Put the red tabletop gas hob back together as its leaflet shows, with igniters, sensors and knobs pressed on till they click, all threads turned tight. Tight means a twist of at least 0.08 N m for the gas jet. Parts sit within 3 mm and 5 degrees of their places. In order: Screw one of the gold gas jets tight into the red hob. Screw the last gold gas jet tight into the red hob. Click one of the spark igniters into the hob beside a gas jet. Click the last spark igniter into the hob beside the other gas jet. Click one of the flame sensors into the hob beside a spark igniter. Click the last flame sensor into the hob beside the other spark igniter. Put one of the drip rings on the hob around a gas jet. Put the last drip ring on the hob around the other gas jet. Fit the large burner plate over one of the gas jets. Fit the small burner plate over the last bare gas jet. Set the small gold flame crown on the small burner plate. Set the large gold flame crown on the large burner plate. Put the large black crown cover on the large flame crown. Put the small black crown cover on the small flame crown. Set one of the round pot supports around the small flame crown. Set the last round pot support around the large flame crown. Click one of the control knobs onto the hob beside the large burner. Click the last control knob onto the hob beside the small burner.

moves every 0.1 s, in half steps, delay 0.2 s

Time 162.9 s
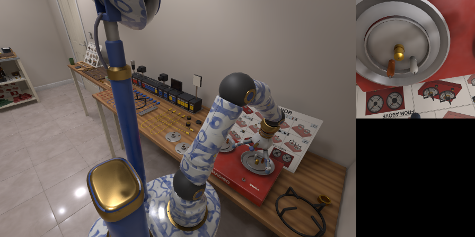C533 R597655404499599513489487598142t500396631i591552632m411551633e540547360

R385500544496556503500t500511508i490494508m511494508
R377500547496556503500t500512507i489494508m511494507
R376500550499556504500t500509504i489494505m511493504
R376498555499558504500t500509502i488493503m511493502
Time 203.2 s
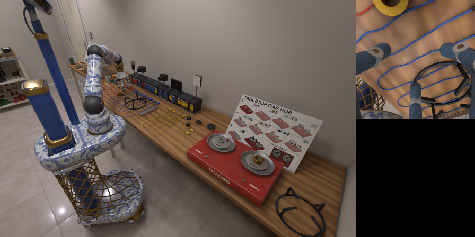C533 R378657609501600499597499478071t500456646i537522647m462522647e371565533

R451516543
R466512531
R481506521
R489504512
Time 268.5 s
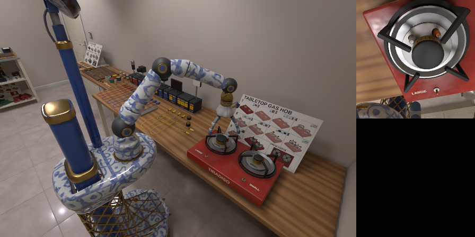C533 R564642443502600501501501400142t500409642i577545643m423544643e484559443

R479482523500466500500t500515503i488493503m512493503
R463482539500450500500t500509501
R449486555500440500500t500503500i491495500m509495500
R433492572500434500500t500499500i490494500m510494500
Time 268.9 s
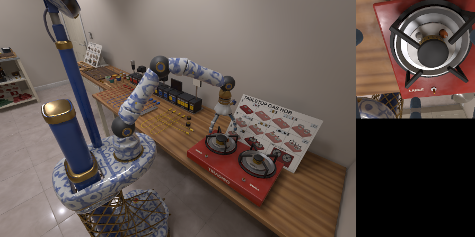C533 R561640447502600501518501402138t500423647i567539647m433539647e482557442

R423496585498432500500t500501500i489494500m510494500
R420498596498434502500t500506500i489494500m511494500
R425498603498434502500t500511500i489494500m511494500
R432500608500434502500t500511500i489494500m511494500
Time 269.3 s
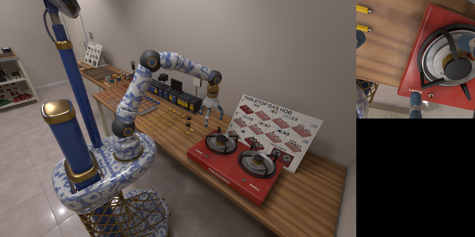C533 R546639462501600501562500421119t500425647i555532646m444532647e471551442

R439500611500434502500t500510500i489493500m511494500
R450500618500432500500t500509500i490493500m510494500
R460502621500432500500t500509500i490494500m510494500
R467508624500434500500t500510500i490494500m510494500
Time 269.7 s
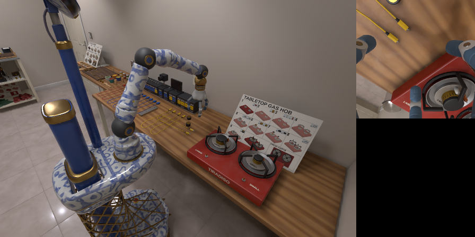C533 R532639485500600501591500459091t500438647i542525646m457525647e465549446

R472520621500434500500t500510500i490494500m510494500
R479546608500434500500t500510500i495497500m509495500
R484572589500434500500t500512500i496498500m504497500
R490586560502434500500t500512500i497498500m503498500
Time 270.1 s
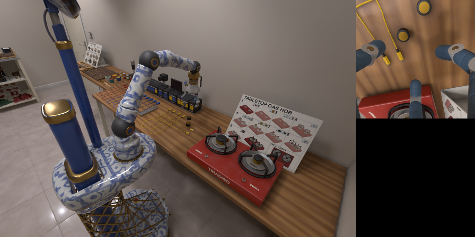C533 R525642510500600500600500507065t500451647i531518647m469518647e467554456

R494586533502436500500t500512500
R500570514502450498500t500502499i497498499m504498499
R501550504502466498500t500505498i490494497m510495497
R500528500502482500500t500504500i499500500m500501500
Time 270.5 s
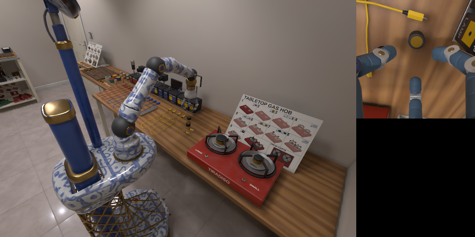C533 R523659522499600499586501552049t500465647i528516646m473515647e473564465

R500514498t500507499i495498499m504497499
R500506500500500500500t500499501i504503502m495503502
R500502500t500500501
Ri504502501
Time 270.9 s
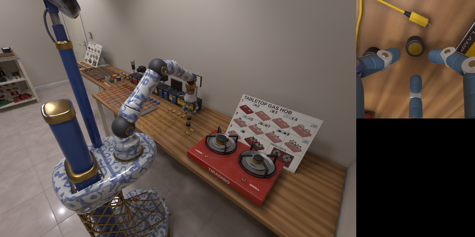C533 R523665522500600500579500561039t500470646i523513645m477513645e476566466

Rm498501500
R500504500
R498524498
R498546498
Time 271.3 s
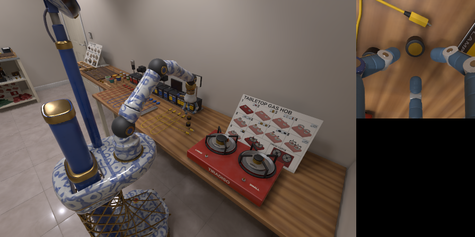C533 R523665522500600500579500561046t500469647i526515647m473516647e476566466

R500552498
R500544500
R500532500
R500520500
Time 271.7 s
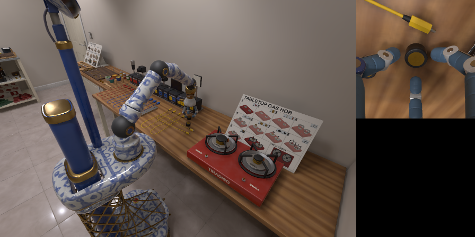C533 R523674522500600500579501561046t500469647i527515647m473516646e477569468

R500510500
hold
hold
hold
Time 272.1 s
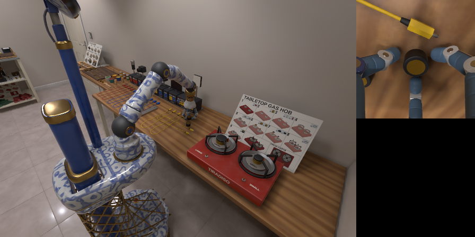C533 R523677522500600500579500561046t500469647i527515647m473516646e478571469

Rt500506500i496498500m504498500
hold
Rt500506500i496498500m504498500
Rt500506500i496497500m504497500
Rt500506500i496497500m504497500
Rt500506500i496497500m504497500
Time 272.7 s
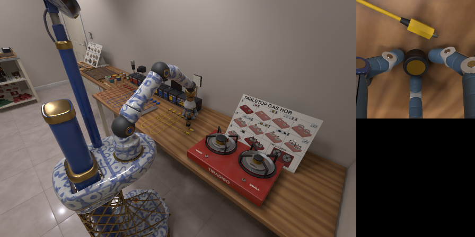C533 R523677522500600500579500561037t500475647i523514647m477514646e478571469

Rt500501500i499500500m504498500
Rt500506497i493496497m507496497
Rt500512494i486491493m514492493
Ri485491493
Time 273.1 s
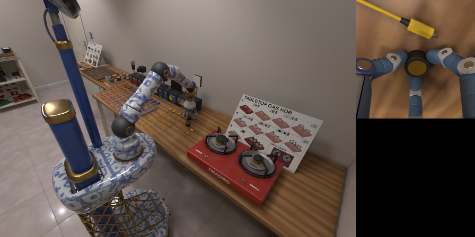C533 R523677522500600500579500561030t500479648i521512647m479512647e478571469

Rm512493494
Ri487492494
hold
hold
R500480498
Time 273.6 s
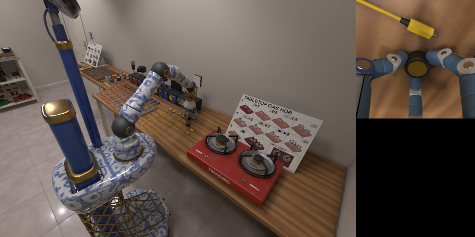C533 R523677522500600500579500561027t500480646i520512646m481511646e478571469

R499458496
R497436490
R493424479
R487418453i486491493m513493494
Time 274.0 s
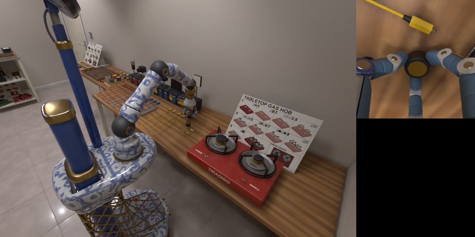C533 R523672521500600500579500561027t500480646i520512646m481511646e477569468

R480420426t500512495i484490492m515492493
R474440403t500514494i483489491m516491492
R470460387t500515493i482488490m517491491
R469480379
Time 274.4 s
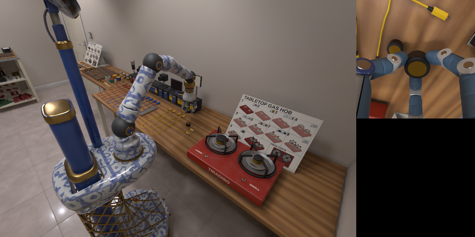C533 R520655510500600501579499561027t500480646i520512646m481511646e471558458

R471492375
R478498372
R488500370
R500502371
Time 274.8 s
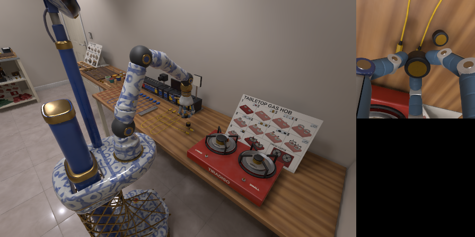C533 R514652485500600501579499561026t500481646i520511646m482511646e461547442

R512502371
R527500373
R539500375
R550500380496500501500
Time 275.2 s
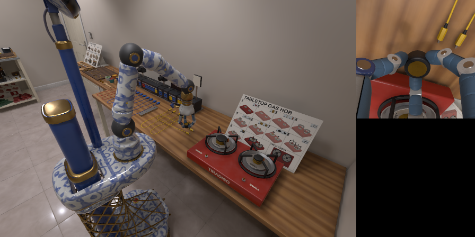C533 R515652459500600501579499561026t500481646i520511646m482511646e454542430

R559500385
R566500390
R568502394
R562502405
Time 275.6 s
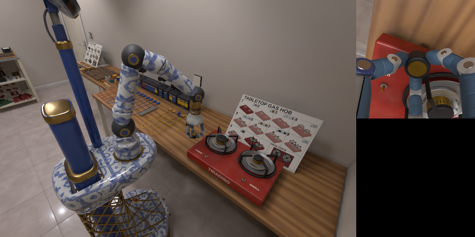C533 R525651434499600501579500561026t500481646i520511646m482511646e457542426

R553500416
R540498436
R528500456
R517500475
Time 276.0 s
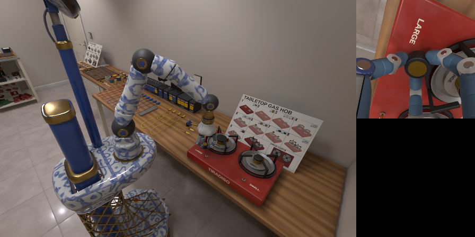C533 R537651416499600501579500561026t500481646i520511646m482511646e468546423

R508500487
hold
hold
hold
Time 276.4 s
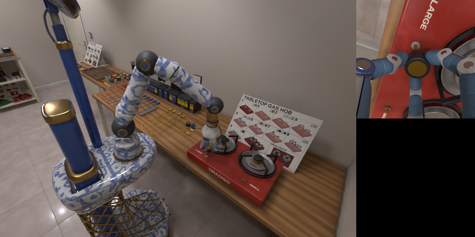C533 R541652411499600500579500561026t500481646i520511646m482511646e471547422

R496516501498500502500
R490532501497500505500
R492534501
R496524501
R500518500
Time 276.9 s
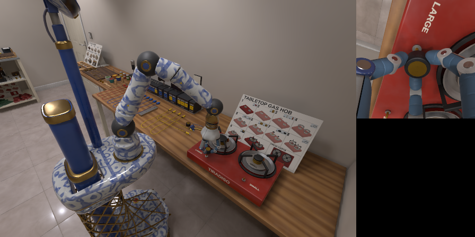C533 R540655411498600499579502561026t500481646i520511646m482511646e473548423

R500518500
R500518500
R500516500
R500516500
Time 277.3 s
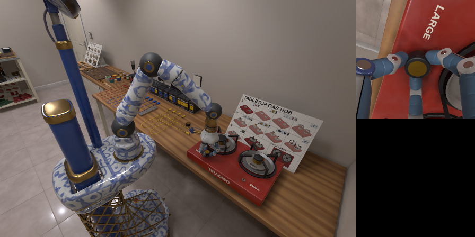C533 R539660411497600499579503561026t500481646i520511646m482511646e475549423

R500516500
R500518500
R500520500
R500520500
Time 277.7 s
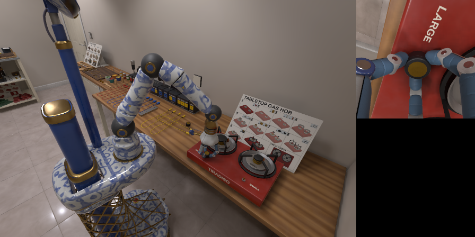C533 R539662411498600499579503561026t500481646i520511646m482511645e476550423

hold
R500506502i482489492m516490492
R500492502
R500492502
hold
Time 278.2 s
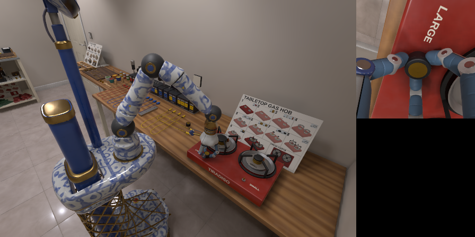C533 R539662411498600499579503561026t500481646i520512645m482511645e476550423

R500494500
hold
Rt500511495i486492493m513493493
R500496500t500504498i495497498m505497498
R500498500t500499500i501500500m499500500
Rt500499500i501501500m499501500
Rt500498500i501501500m498501500
Rt500498500i501501500
Rt500493500i504503500m495503500
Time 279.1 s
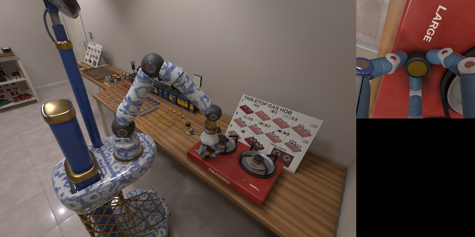C533 R539662411498600499579503561031t500479646i522512647m480512646e476550423

Rt500493500i505503500m494503500
Rt500494500i504502500m496503500
Ri501500500
R500492500t500498500i501500500m499501500
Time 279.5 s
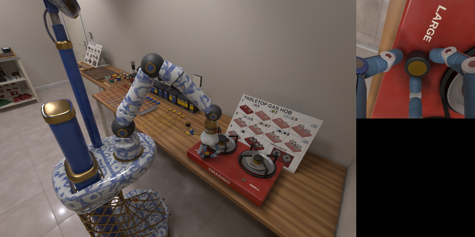C533 R539661411498600499579503561042t500472646i525515647m475514646e476550423

R500474500
R497454506
R494438517
R492434542
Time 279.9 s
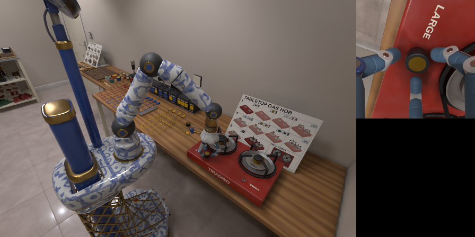C533 R539658411498600499579503561045t500469646i527515647m474516646e475549423

R486444573
R481458597
R477472612
R478484616502500500500
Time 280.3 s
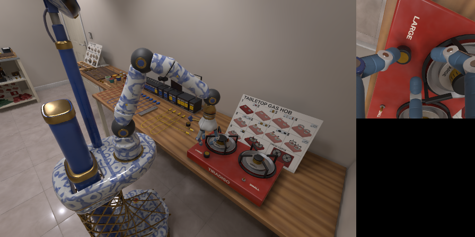C533 R537646422498600498579503561046t500469646i527515647m474516646e466545424

R476492618
R476496618
R476498618
R476500618502500500500
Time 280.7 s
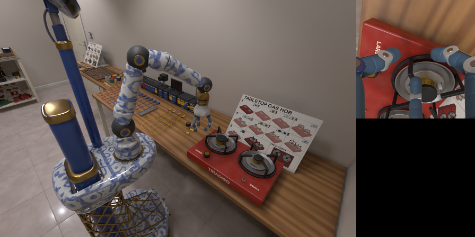C533 R532642446499600498579502561046t500469646i527515647m474516646e461544429

R476504618
R476510616504500499500
R478520616
R477530612
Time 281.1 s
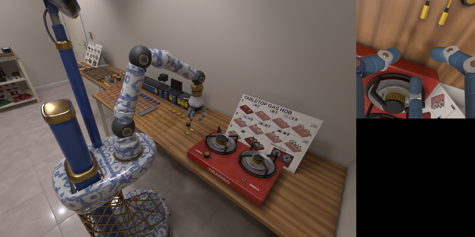C533 R527643471499600498579502561046t500469646i527515647m474516646e462545436

R480544604
R484558587502500498500
R488566562
R493564537
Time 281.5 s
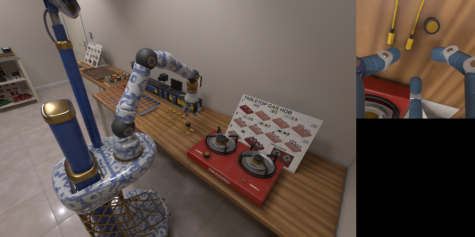C533 R522650494499600499579502561046t500469646i527515647m474516646e466550446

R496552517
R499536506
R500520502
R500510500
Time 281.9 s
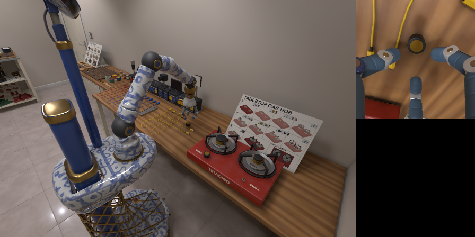C533 R520662501500600499579501561046t500469646i527515647m474516646e470555454

hold
hold
hold
R500526500
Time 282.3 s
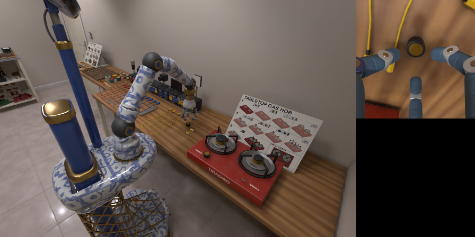C533 R520665501500600500579500561046t500469646i527515647m474516646e471556455

R500550500
R502556500
R502544500
R500532498
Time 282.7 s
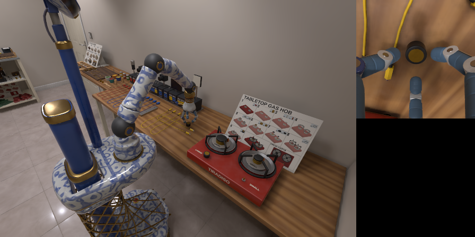C533 R520671501500600499579501561046t500469646i527515647m474516646e473558457

R498520500
R500510500
hold
hold
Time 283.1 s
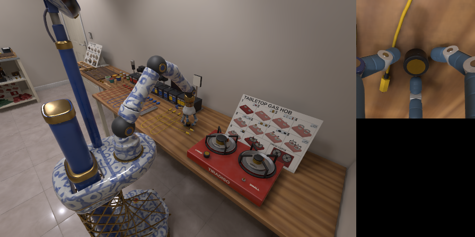C533 R520677501500600499579501561046t500469646i527515647m474516646e475561459

hold
hold
Rt500503500i497498500m502499500
Rt500505500i495497500m503498500
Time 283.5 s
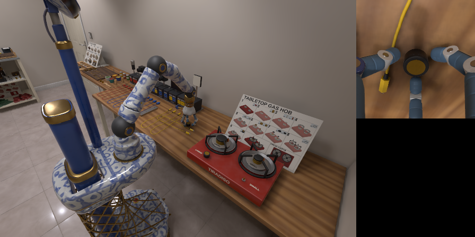C533 R521677501500600500579500561046t500469646i527515647m474516646e476561459

hold
Rt500505500i495497500m503498501
Rt500505500i495497500m503498501
Ri495497500m504498500
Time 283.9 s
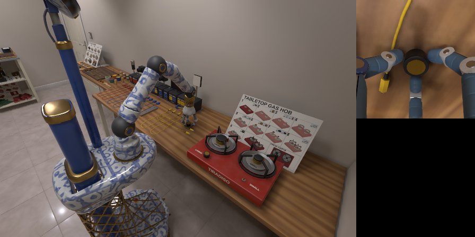C533 R521677501500600500579500561037t500474646i523513647m476514646e476561459

Rt500499500i499500500m505497500
Rt500499500m505497500
Rt500502499i497498498m502499499
Rt500509497i489493495m508495495
